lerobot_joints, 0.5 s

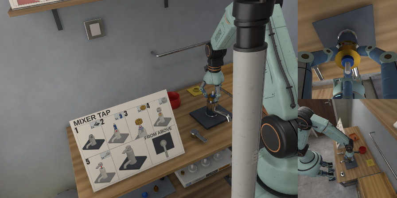R joints 14 24 107 3 41 117, 447 -117 131, 0 0 -100, -68 -73 0, 41, tips 0 -27 146, 25 14 146, -25 15 146. Torso joints 276. Base. Camera -293 495 777, 78 -28 -56, -41 -91 -11
{"j1.pos": 14.1, "j2.pos": 24.3, "j3.pos": 107.1, "j4.pos": 2.7, "j5.pos": 40.7, "j6.pos": 116.8, "grip.pos": 29, "thumb_x.pos": 0.0, "thumb_y.pos": -27.4, "thumb_z.pos": 146.0, "index_x.pos": 24.5, "index_y.pos": 14.2, "index_z.pos": 146.0, "middle_x.pos": -24.8, "middle_y.pos": 15.4, "middle_z.pos": 145.8, "t1.pos": 275.5, "forward.pos": 0.0, "left.pos": 0.0, "turn_left.pos": 0.0}

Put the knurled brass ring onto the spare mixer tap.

{"j1.pos": 14.1, "j2.pos": 24.5, "j3.pos": 107.2, "j4.pos": 2.6, "j5.pos": 40.4, "j6.pos": 166.2, "grip.pos": 18, "thumb_x.pos": 0.0, "thumb_y.pos": -10.9, "thumb_z.pos": 139.4, "index_x.pos": 4.3, "index_y.pos": 3.8, "index_z.pos": 136.9, "middle_x.pos": -6.0, "middle_y.pos": 3.3, "middle_z.pos": 137.0, "t1.pos": 275.4, "forward.pos": 0.0, "left.pos": 0.1, "turn_left.pos": 0.0}
